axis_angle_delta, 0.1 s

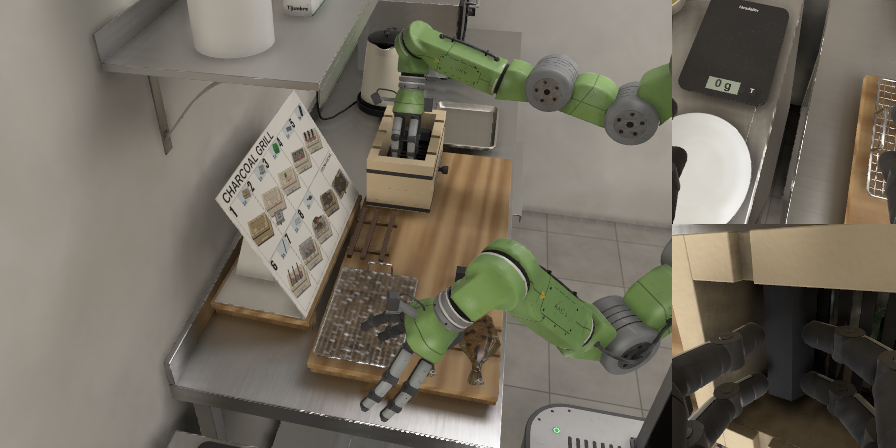R 632 -215 1055, 0 44 -90, 1 -90 -44, 23, tips 18 -19 147, 18 19 147, -18 19 146, -18 -19 147. L 568 429 1087, 63 14 -77, 21 -98 0, 126, tips 18 74 147, 18 -74 147, -18 -74 147, -18 74 147. Base. Camera 459 1047 1866, 20 -75 -62, -97 -24 -2

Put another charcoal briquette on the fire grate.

right position: 0.0 -0.3 0.2; gripper: 2.2; thumb: 0.0 0.0 0.0; index: 0.0 0.0 0.0; middle: 0.0 0.0 0.0; ring: 0.0 -0.1 0.0
left position: 0.0 0.0 0.0; ring: 0.0 0.0 0.0
base: 0.0 0.0 0.0
